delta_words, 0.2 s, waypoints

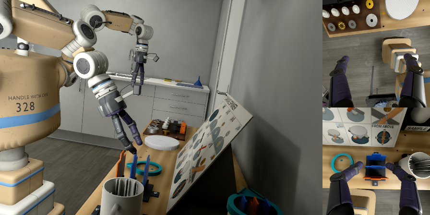R -39 226 659, 58 81 -8, -13 0 -99, 53, tips 0 -40 146, 0 30 147. L -96 122 1240, 0 100 0, -20 0 -98, 126, tips 0 75 146, 0 -74 147. Base. Camera 1175, 2 18 98, 99 -13 0

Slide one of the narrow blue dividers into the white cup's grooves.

R down 13 near 1 close 13t500509500i500494499 L right 0
